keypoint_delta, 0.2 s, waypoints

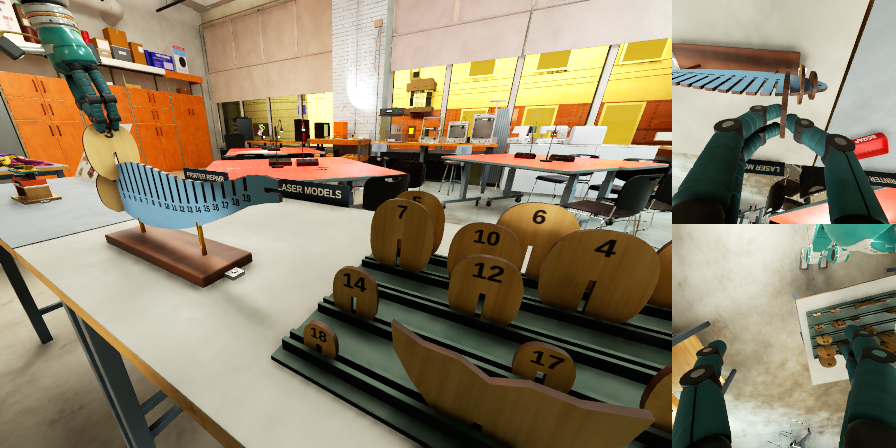R 368 -268 -171, 0 100 0, -75 0 66, 126, tips 0 -75 146, 12 74 147, -12 74 147. L -454 -18 524, 13 99 10, -87 6 50, 0, tips 0 8 145, 12 -8 147, -12 -9 146. Base. Head 41 20. Camera 1064, 0 34 94, 100 0 0

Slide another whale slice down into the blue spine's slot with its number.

R500500500 L500516500t500476486i500522488m500520490 B500500500 E500500
